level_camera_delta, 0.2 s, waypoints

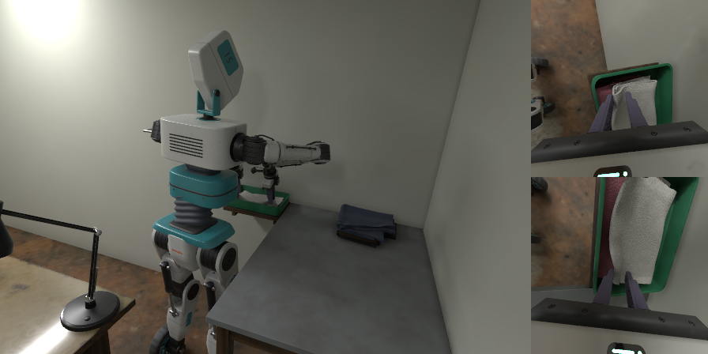R 76 681 1610, 12 93 34, 32 -36 88, 26. L -114 682 1677, 12 93 34, 31 -36 88, 29. Base. Camera 751, 2 32 95, 100 -6 0

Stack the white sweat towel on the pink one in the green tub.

R501497501500500500503 L500497501500500500500 B500500500
